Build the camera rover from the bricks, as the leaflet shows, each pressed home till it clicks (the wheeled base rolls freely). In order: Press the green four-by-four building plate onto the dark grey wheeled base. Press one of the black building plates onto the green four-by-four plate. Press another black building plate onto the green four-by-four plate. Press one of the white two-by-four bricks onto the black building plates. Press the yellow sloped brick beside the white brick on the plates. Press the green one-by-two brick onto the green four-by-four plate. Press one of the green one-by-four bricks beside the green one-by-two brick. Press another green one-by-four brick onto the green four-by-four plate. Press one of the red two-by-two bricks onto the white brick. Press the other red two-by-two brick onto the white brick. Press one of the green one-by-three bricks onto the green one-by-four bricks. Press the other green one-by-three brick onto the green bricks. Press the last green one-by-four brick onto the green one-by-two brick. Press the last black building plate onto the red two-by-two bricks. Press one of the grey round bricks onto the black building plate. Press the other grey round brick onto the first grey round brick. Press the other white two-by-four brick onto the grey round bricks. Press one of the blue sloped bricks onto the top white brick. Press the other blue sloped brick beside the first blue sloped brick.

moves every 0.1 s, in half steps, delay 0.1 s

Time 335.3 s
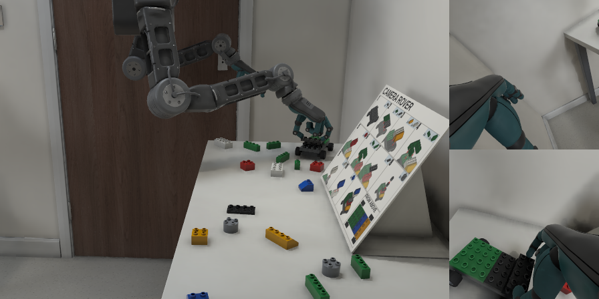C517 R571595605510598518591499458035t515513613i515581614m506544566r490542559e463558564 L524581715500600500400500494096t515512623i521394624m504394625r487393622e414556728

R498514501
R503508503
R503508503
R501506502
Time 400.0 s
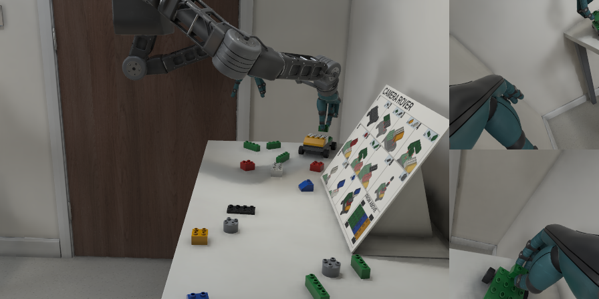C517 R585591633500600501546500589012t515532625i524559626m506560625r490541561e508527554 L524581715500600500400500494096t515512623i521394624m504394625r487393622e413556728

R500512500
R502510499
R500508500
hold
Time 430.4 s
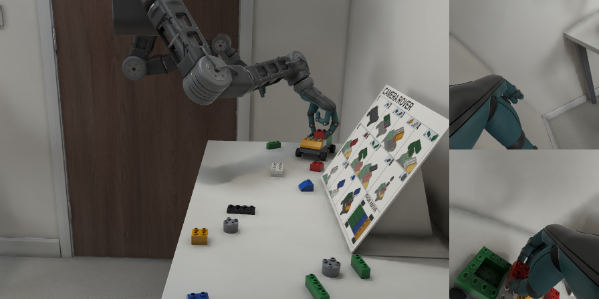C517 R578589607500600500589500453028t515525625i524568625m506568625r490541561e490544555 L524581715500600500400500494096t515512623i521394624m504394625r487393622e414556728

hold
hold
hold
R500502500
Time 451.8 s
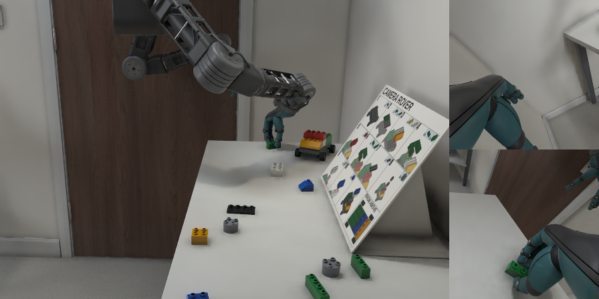C517 R544605630500600500454500589021t515529625i524566626m506564626r490540566e497535550 L524581715500600500400500494096t515512623i521394624m504394625r487393622e413556728

Rt500505500i500494500m500494500
Rt499505500i500494500m500494500
Rt499501500i500497500m500499500
Rt500505498i499497499m500498498r500500498
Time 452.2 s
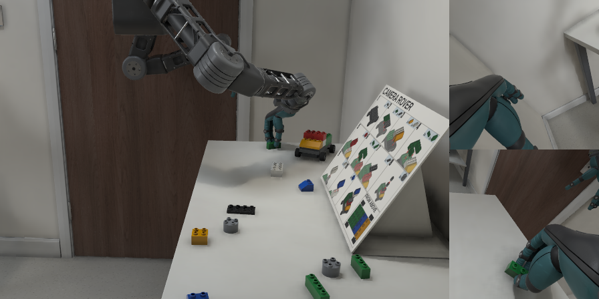C517 R544605630500600500454500589013t515532625i524560626m506559626r490540566e497535550 L524581715500600500400500494096t515512623i521394624m504394625r487393622e413556728

R499502498r500500497
Rt501508498i500496499m500495499r500500497
R500500500i500496499r500500497
R500494500
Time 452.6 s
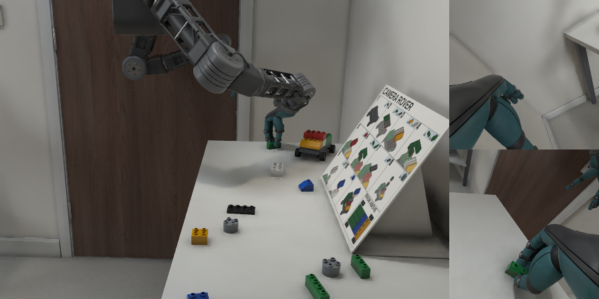C517 R544605630500600500454500589012t515532625i524559626m506559626r490540563e497535550 L524581715500600500400500494096t515512623i521394624m504394625r487393622e413556728

R500478500
R502456499r500501499
R510432498500496500500
R519416495500490500500
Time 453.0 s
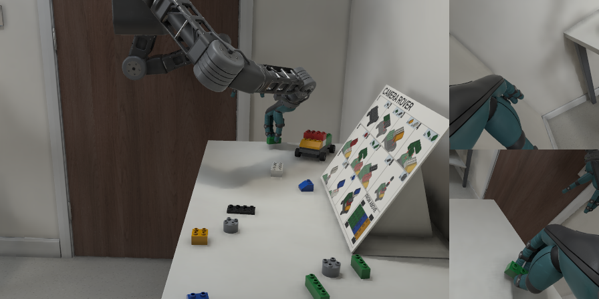C517 R544599630500600500453500588012t515532625i524559626m506559626r490541561e497534548 L524581715500600500400500494096t515512623i521394624m504394625r487393622e413556728

R534416489500480500500
R546430487500474500500
R556452485499470503500
R559474482499466503500
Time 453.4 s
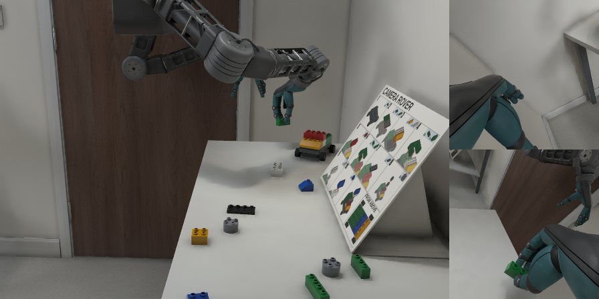C517 R552583628501600500441500581012t515532625i524559626m506559626r490541561e504529549 L524581715500600500400500494096t515512623i521394624m504394625r487393622e413556728

R559490482500466500500
R559496480500466500500
R559500480500466500500
R558502483498466501500
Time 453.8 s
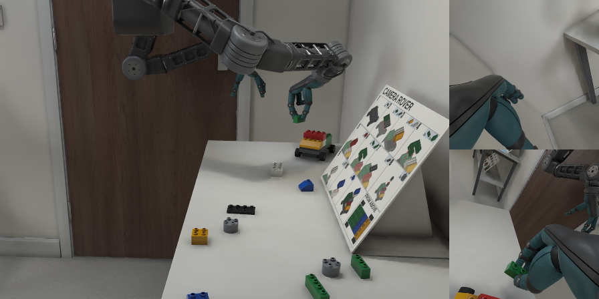C517 R564580624500600501423499563012t515532625i524559626m506559626r490541561e513525559 L524581715500600500400500494096t515512623i521394624m504394625r487393622e413556728

R548506486497472499500
R534508489499480498500
R516506492
hold
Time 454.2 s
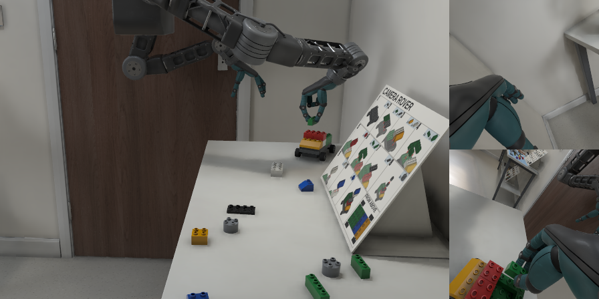C517 R573582621500600501413500548012t515532625i524559626m506559626r490541561e520520570 L524581715500600500400500494096t515512623i521394624m504394625r487393622e413556728

R500500500
hold
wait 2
R499510503503498503500
R500518504508496505500
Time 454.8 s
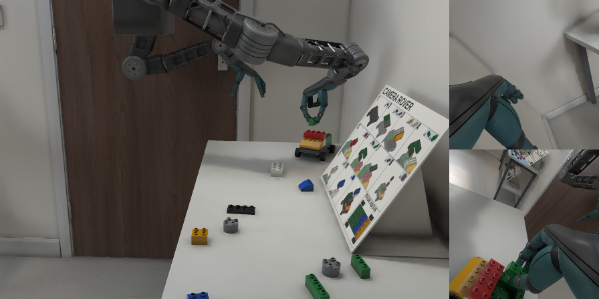C517 R573582621500600500413500548012t515532625i524559626m506559626r490541561e521520571 L524581715500600500400500494096t515512623i521394624m504394625r487393622e413556728

R500526504
R500530500
R497526499
R497516499
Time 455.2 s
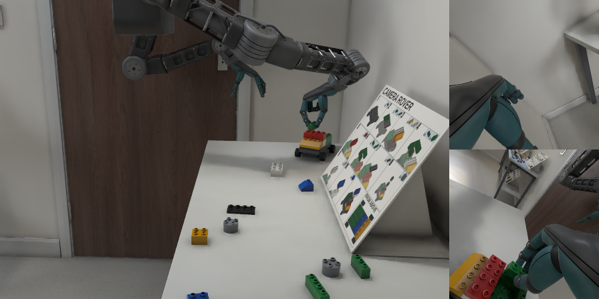C517 R573587622498600504412496547012t515532625i524559626m506559626r490541561e521521575 L524581715500600500400500494096t515512623i521394624m504394625r487393622e413556728

R499510498t502507499m500496498
R501508497
hold
R500502500
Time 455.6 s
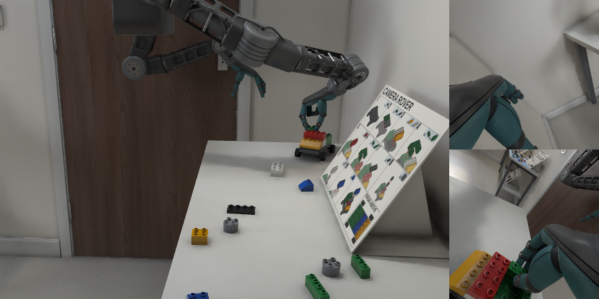C517 R573589621498600504412496547012t516532625i524559626m507558626r490541561e521522575 L524581715500600500400500494096t515512623i521394624m504394625r487393622e413556728

R500502500
hold
hold
R501496502
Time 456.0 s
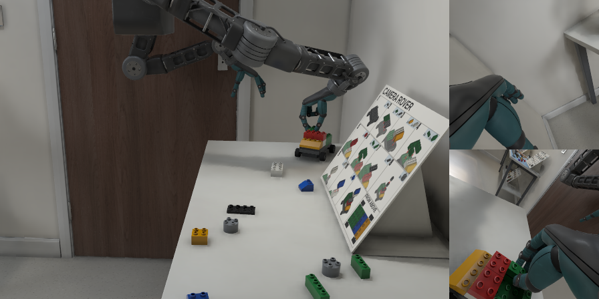C517 R573590621498600504412496547012t516532625i524559626m507558626r490541561e521522575 L524581715500600500400500494096t515512623i521394624m504394625r487393622e413556728

R501492502
R500492504500498500500
hold
R498500501500498500500
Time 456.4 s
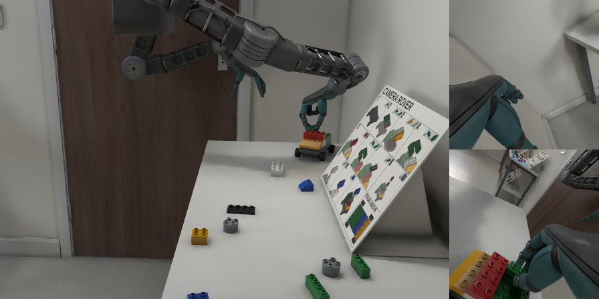C517 R573588622498600504412496546012t517532625i524559626m507558626r490541561e521522575 L524581715500600500400500494096t515512623i521394624m504394625r487393622e413556728

R497504499
R499508498
R499508498
R500506500
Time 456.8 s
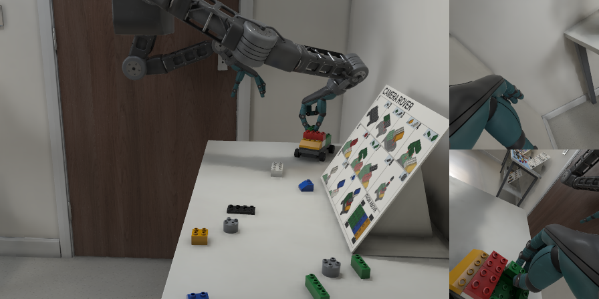C517 R573589621498600504411496546012t517532625i524559626m507558626r490541561e521522576 L524581715500600500400500494096t515512623i521394624m504394625r487393622e413556728

hold
Rt500508498
hold
R500502500
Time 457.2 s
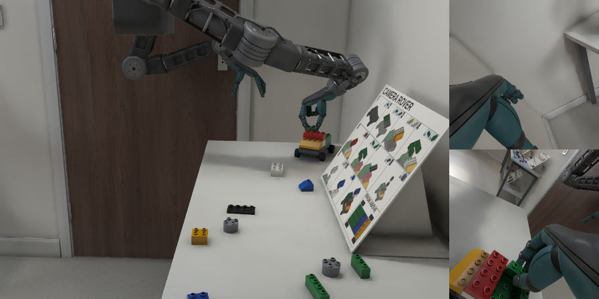C517 R573589622498600504411496546012t517532625i524559626m507558626r490541561e521522576 L524581715500600500400500494096t515512623i521394624m504394625r487393622e413556728

R500498500
R501492502
R499492498500496500500
R498496494500492500500
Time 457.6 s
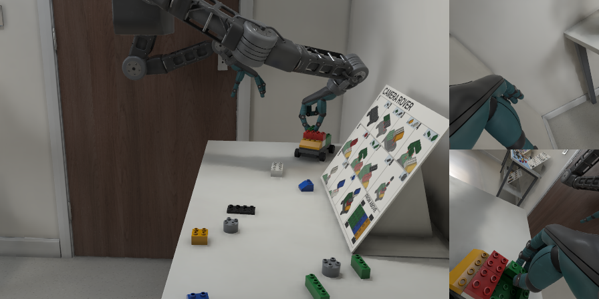C517 R573589622498600504411496546012t516532625i524559626m507558626r490541561e521522576 L524581715500600500400500494096t515512623i521394624m504394625r487393622e413556728

R498502494
R497504497
R497506499
R499508498
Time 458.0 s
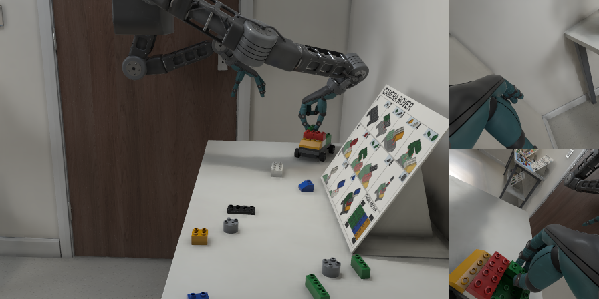C517 R572589621498600504410496542012t516532625i524559626m507558626r490541561e521522575 L524581715500600500400500494096t515512623i521394624m504394625r487393622e413556728

hold
R500504500
hold
hold
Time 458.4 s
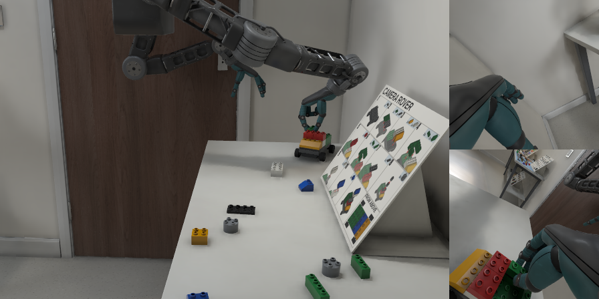C517 R572589621498600504410496543012t516532625i524559626m507558626r490541561e521522576 L524581715500600500400500494096t515512623i521394624m504394625r487393622e413556728

hold
R499502498
R501502497
hold
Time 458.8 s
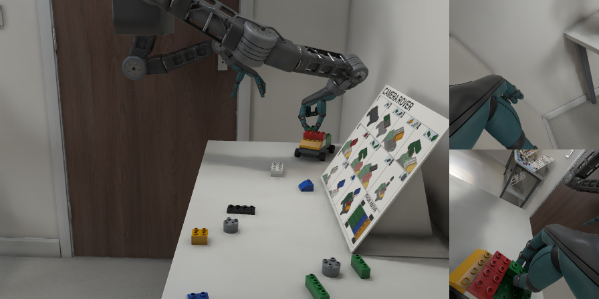C517 R572589621498600504410496543012t516532625i524559626m507558626r490541561e521522576 L524581715500600500400500494096t515512623i521394624m504394625r487393622e413556728

hold
R500502500
hold
hold
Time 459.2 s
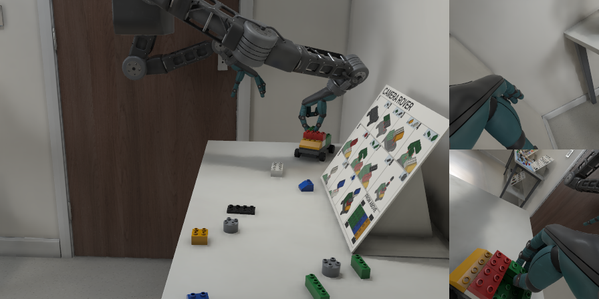C517 R573590621498600504410496543012t516532625i524559626m507558626r490541561e521522576 L524581715500600500400500494096t515512623i521394624m504394625r487393622e413556728

R497508499t500513496i499495498m499494497
R496514500t501519493i498492497m499492496r500501498
R495518498t501523492i498490497m499490496
R493522498r500501497
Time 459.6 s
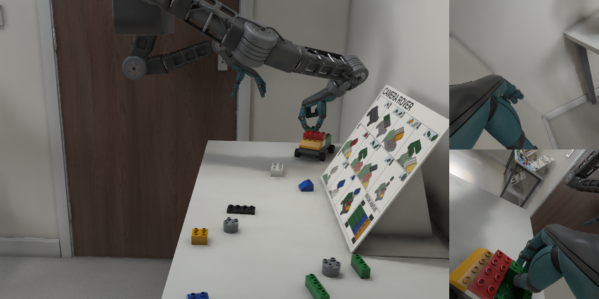C517 R572591620498600504410496543011t516533625i524559626m506558625r490542560e521522576 L525581715500600500400500494096t515512623i521394624m504394625r487393622e413556728

R493518498m500490496r500501497
R493516498t502521492
R495512498
R497508499e504496500
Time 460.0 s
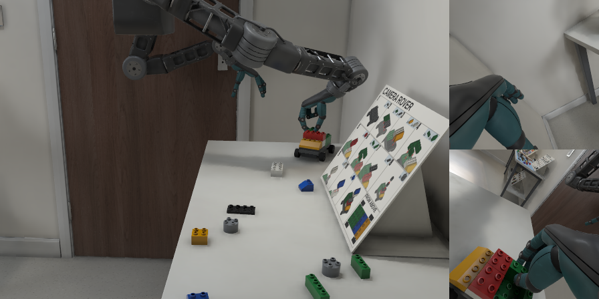C517 R572591620498600504410497542010t516534625i524559626m507558626r490543557e520523576 L525581715500600500400500494096t515512623i521394624m504394625r487393622e413556728

R498506501
R500504500
hold
hold
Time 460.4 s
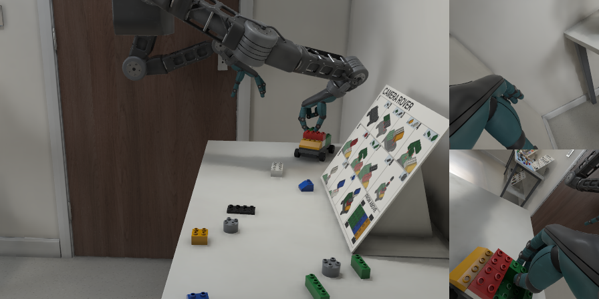C517 R572591620498600504410496543010t516534624i524559626m507558626r490543557e521522576 L524581715500600500400500494096t515512623i521394624m504394625r487393622e414556728

hold
Rt500511497i499494498m499494498
R500502500t500499500i500499500m500499500
Rt500498500i500502500m500502500
Rt500496500i500504500m500504500
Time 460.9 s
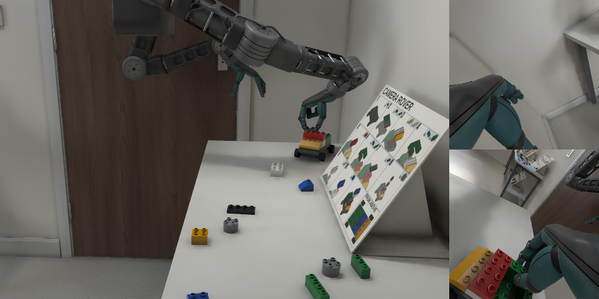C517 R572591620498600504410496542012t516533625i524560626m507559626r490543557e521522576 L524581715500600500400500494096t515512623i521394624m504394625r487393622e414556728

Rt500491499i500512499m500511499r500499502
Rt499491500i499510499m500511499r500499505
Rt499495500i499506499m499506499r500498506
Rt499499500i499500500r500499505
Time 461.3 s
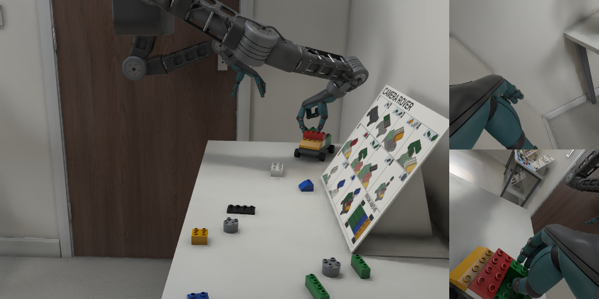C517 R573591620498600504410496543029t516525624i524570626m507568625r490542559e521522576 L524581715500600500400500494096t515512623i521394624m504394625r487393622e414556728

Rt499501500i500499500r500499504
Rr500499503
R500494500
R500488500i500499500r500500501
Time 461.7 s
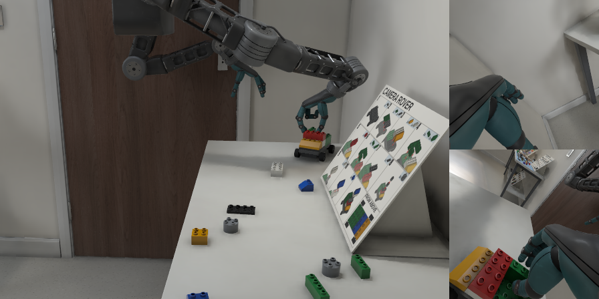C517 R573591620498600504410496543031t515524624i523570625m506570625r490540565e521522576 L524581715500600500400500494096t515512623i521394624m504394625r487393622e414556728

R500478500
R502470499
R502464499
R500462500
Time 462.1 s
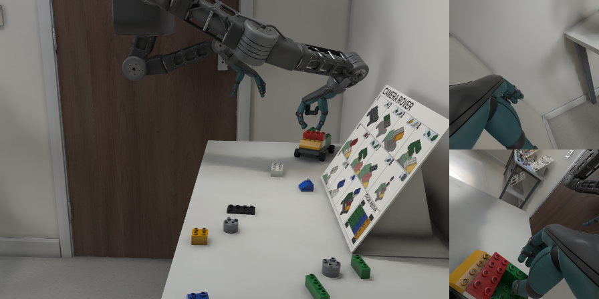C517 R573587620498600504410496543031t515524624i523569625m506570625r490540566e521521574 L524581715500600500400500494096t515512623i521394624m504394625r487393622e414556728

R500470500
R500484500
R500496500
hold
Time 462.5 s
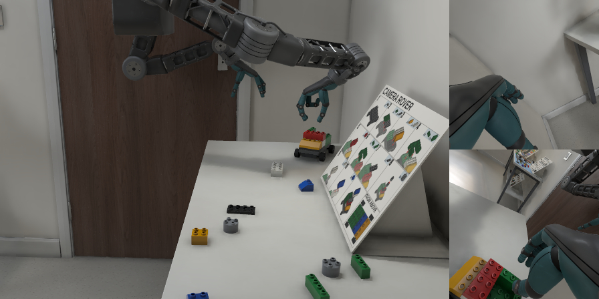C517 R573581620498600504410496543031t515524624i523569625m506570625r490540566e521520572 L524581715500600500400500494096t515512623i521394624m504394625r487393622e414556728

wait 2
R497500503 B501500499
R496500506 B502499498
R494500507 B504499497
R491500505500498500500 B505500496
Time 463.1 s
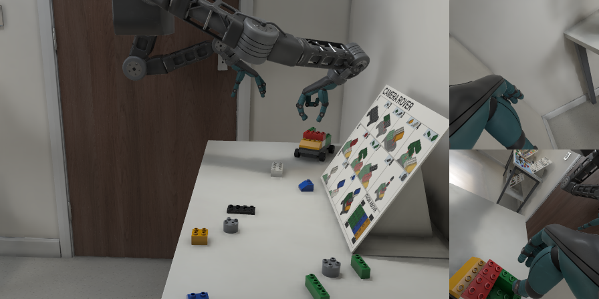C517 R572581621498600504410496543031t515524624i523569625m506570625r490540566e521520571 L525581715500600500400500494096t515512623i521394624m504394625r487393622e414556728

R489500511 B507500495
R486500514500498500500 B508499494
R485500512500498500500 B509499493
R485500512500496500500 B510499492
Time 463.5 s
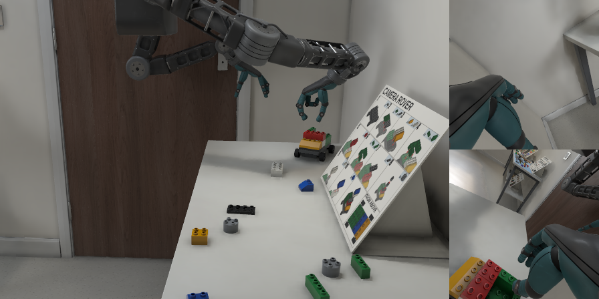C517 R572581621498600504410496543031t515524624i523569625m506570625r490540566e522521569 L528581713500600500400500496096t515512623i521394624m504394625r487393622e418556728

R481502518 B511499492
R479500519501496502500 B512499491
R478500517500496500500 B513499490
R477500519500496500500 B514499489
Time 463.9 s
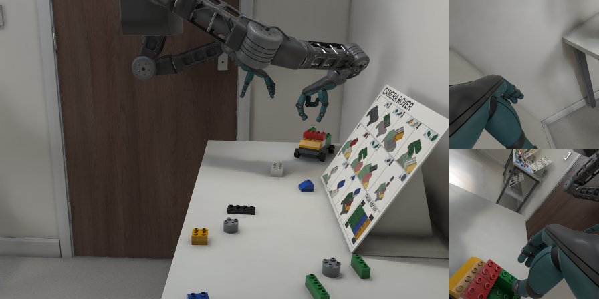C517 R572581621498600504410496543031t515524624i523569625m506570625r490540566e524522566 L534581711500600500400500498096t515512623i521394624m504394625r487393622e424556728

R475500520500496500500 B515499489
R474500522501494502500 B516499488
R474500522500494500500e496502495 B517500488
R472500523500496500500 B517500488
